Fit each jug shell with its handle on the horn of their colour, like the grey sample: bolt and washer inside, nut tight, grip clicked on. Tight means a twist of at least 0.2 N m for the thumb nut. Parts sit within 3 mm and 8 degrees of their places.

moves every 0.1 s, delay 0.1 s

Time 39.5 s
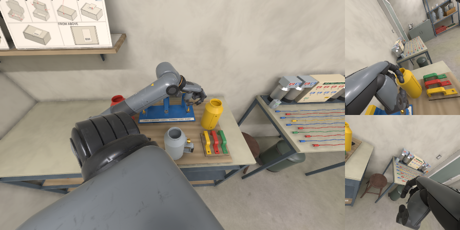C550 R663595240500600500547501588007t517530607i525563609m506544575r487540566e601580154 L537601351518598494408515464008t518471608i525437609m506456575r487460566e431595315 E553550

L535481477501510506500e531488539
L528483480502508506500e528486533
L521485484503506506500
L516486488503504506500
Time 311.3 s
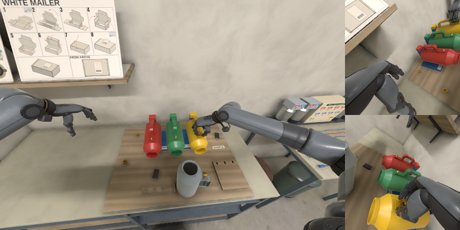C541 R543632357500600499404500526020t517529623i525564624m506568624r487540563e615570283 L402596341500600502466501406087t517505623i528402625m506401625r483401621e375559230 E495541

R500500501500447500500t500498500
R500499501500445500500t500499500i500500499m500499500
R499499500500445500500m500498500e459501535
R499499500500447499500t500501501i500500501r500500504
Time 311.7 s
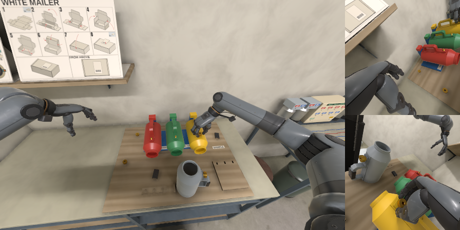C541 R543632357498600500413499451024t516527623i525565624m506569624r487540563e600573296 L402596341500600501466501406087t517505623i528402625m506401625r483401621e375559230 E495541

R500499500500456499500t500503501i500499501m500495500
R500500500500470499500t500498500
R500500500500494499500i500497500m500495500
R501500500500517499500t501511497i500496499m500497498
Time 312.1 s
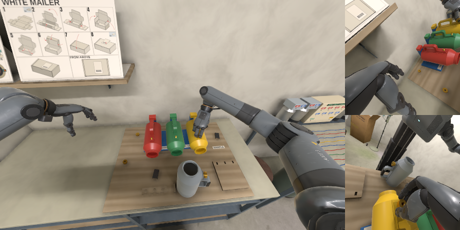C541 R543632357499600499450499413022t517526624i525565624m506565625r487540567e591573302 L402596341500600501466501406087t517505623i528402625m506401625r483401621e375559230 E495541

R501500499500536499500t504532489i499487496m500489495r500500497e528500483
R501500499500548500500t507547477i498479491m500481490
R500500499500554500500t508547473i498476489m500478488r500500497
R500500498500555500500t508544476m500478489r500500497e541492464
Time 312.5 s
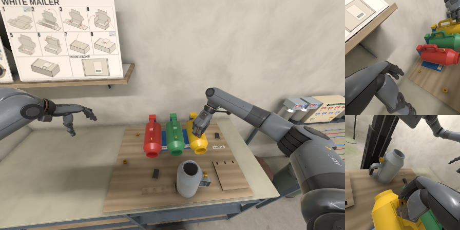C541 R542632357500600500412500453016t515532623i525563624m506564624r487540564e604573292 L402596341500600501466501406087t517505623i528402625m506401625r483401621e375559230 E495541

R500500498500554501500t507539480i498478491m500480490r500500497
R500500499500552501500t506530487i499485494m500486494
R500500499500543500500t502512496i500494498m500494498r500500501
R500500499500530501500t501500500i500501500m500501500r500500502
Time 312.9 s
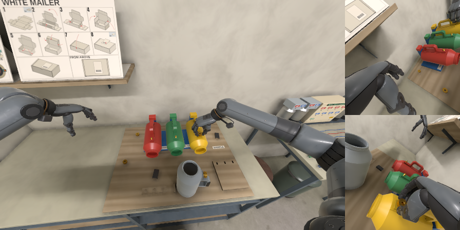C541 R543632357500600499404500528016t514531623i525563624m506564624r487540561e617568280 L402596341500600501466501406087t517505623i528402625m506401625r483401621e375559230 E495541

R500500499501508501500t500499500i500501500
R500500500501486500500t500499500i500501500m500501500
R501500501500467499500t500499500i500502500m500501500
R500500501500454499500t500497500i500503500m500503500
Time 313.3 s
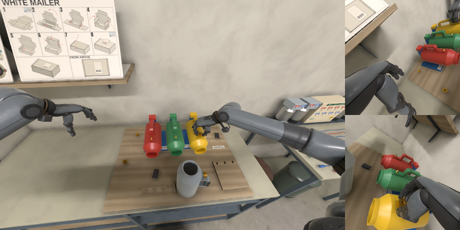C541 R543632358500600500404500529021t514529623i525566624m506567624r487540563e615569282 L402596341500600502466501406087t517505623i528402625m506401625r483401621e375559230 E495541

R500500501500448500500
R500500500500446500500m500502499
R500499500500445500500t501498500m500499500r500500502e459502536
R500499500500446500500t502501500i500499500m500499500r500500504
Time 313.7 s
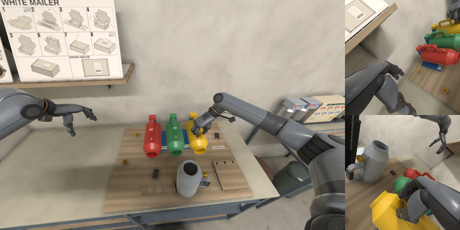C541 R543633357499600500411499455026t514526623i525568624m506569624r487540563e601572296 L402596341500600501466501406087t517505623i528402625m506401625r483401621e375559230 E495541

R500499501500455499500t502504500i500496500m500497501
R500500500500467499500m500496500
R500500500500489499500t501499500i500496500m500496500
R501500500500512499500t501503500i500499500m500498500
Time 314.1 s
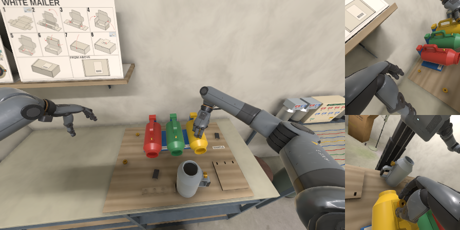C541 R543632357498600499451498413021t517528623i525565624m506566624r487540567e591572302 L402596341500600501466501406087t517505623i528402625m506401625r483401621e375559230 E495541

R501501499500533499500t503525491i499489496m500489495r500500498e526500484
R501500499500547499500t505544479i498480492m500481491r500500497
R501500499500553500500t507547472i498476489m500478488
R500500499500555500500t508544475i498477490r500500497e541494465
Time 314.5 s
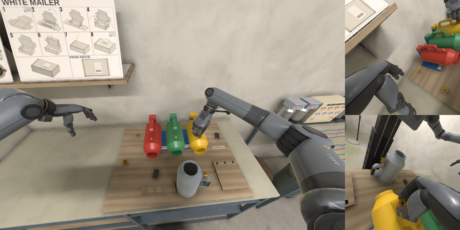C541 R542632357500600499414499450016t515532622i525563624m506564624r487540565e604572293 L402596341500600501466501406087t517505623i528402625m506401625r483401621e375559230 E495541

R500499499500555500500t509542477m500478489r500500497
R500500499500553500500t509538481i498479492m500480491r500500497
R500500500501545500500t508532486i499483494m500483493r500500497
R500500500501534501500t507527489i499486495m500486494r500500497
